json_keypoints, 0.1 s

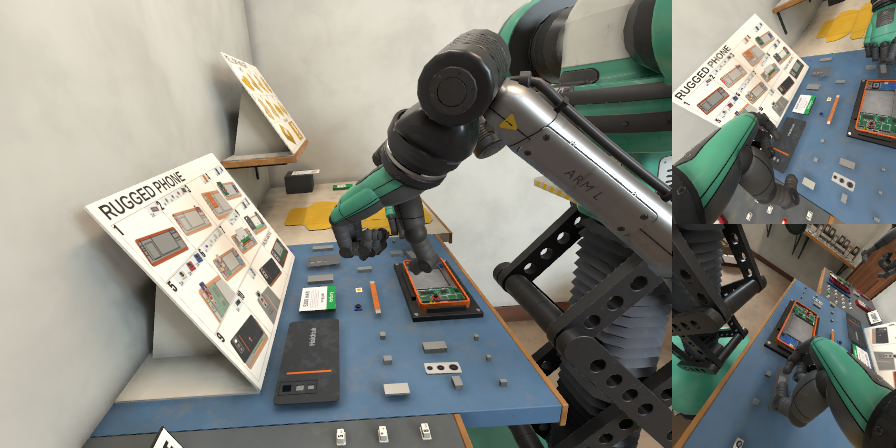R 292 -189 31, -15 0 -99, 0 100 0, 4, tips 18 33 107, 18 61 108, 6 43 74, -10 40 66, -21 40 59. L 404 198 168, -11 -11 -99, -75 66 1, 36, tips 15 -12 112, 15 -82 113, 6 -44 74, -10 -40 66, -22 -39 59. Base. Camera 450 574 349, 3 -95 -32, -100 0 -8
{"right": {"points": [310.2, -189.4, 149.9, 291.6, -201.3, 31.4, 291.6, -177.0, 31.4], "thumb": [17.7, 32.8, 106.6], "index": [18.0, 60.8, 107.5], "middle": [6.1, 43.3, 74.0], "ring": [-9.5, 40.5, 65.7], "little": [-21.3, 39.6, 59.0]}, "left": {"points": [417.5, 211.9, 286.0, 383.1, 216.7, 167.8, 424.8, 179.6, 167.3], "thumb": [15.1, -11.9, 112.0], "index": [14.9, -81.8, 112.6], "middle": [6.3, -43.5, 73.9], "ring": [-10.1, -40.3, 66.0], "little": [-21.7, -38.8, 59.1]}, "base": [0.0, 0.0, 0.000]}

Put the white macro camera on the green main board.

{"right": {"points": [307.3, -238.9, 149.6, 288.2, -251.6, 31.1, 288.0, -227.2, 31.1], "thumb": [17.7, 32.6, 106.7], "index": [18.3, 60.7, 107.2], "middle": [5.7, 43.4, 73.9], "ring": [-9.5, 40.5, 65.8], "little": [-20.9, 39.7, 58.6]}, "left": {"points": [417.8, 211.9, 285.7, 383.3, 216.8, 167.5, 425.1, 179.8, 167.0], "thumb": [14.6, -12.1, 111.7], "middle": [6.3, -43.6, 74.0], "ring": [-10.4, -40.4, 65.5], "little": [-21.5, -38.9, 59.2]}, "base": [0.2, 0.2, 0.000]}
